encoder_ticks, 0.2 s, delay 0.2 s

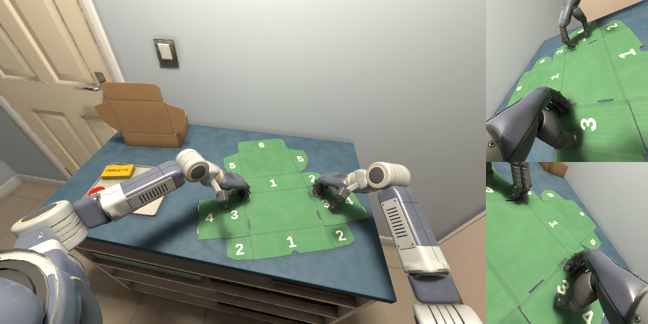R joints 35 42 -48 77 48 -76 -24, 566 -164 879, -7 1 -100, 77 64 -5, 49, tips 15 15 124, 21 78 126, 4 79 125, -12 80 122, -27 82 109. L joints 52 61 -91 93 67 -57 -4, 496 125 878, -8 -2 -100, -71 70 4, 48, tips 15 -15 124, 21 -78 125, 4 -77 124, -12 -80 122, -27 -82 109. Torso joints 601. Base. Head 12 45. Camera 110 17 1465, 69 15 -71, 21 -98 0
2443,2531,1498,2927,2598,1187,1779,49,15,15,124,21,78,126,4,79,125,-12,80,122,-27,82,109,2639,2740,1015,3105,2807,1405,2003,48,15,-15,124,21,-78,125,4,-77,124,-12,-80,122,-27,-82,109,601,0,0,2048,2185,2559

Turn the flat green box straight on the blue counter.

2490,2427,1472,3073,2471,1150,1927,49,15,15,124,21,79,125,5,78,126,-12,80,122,-28,82,109,2617,2757,1043,3012,2940,1372,1788,50,15,-15,124,21,-79,126,3,-81,128,-12,-80,122,-27,-82,109,600,0,0,2048,2186,2558
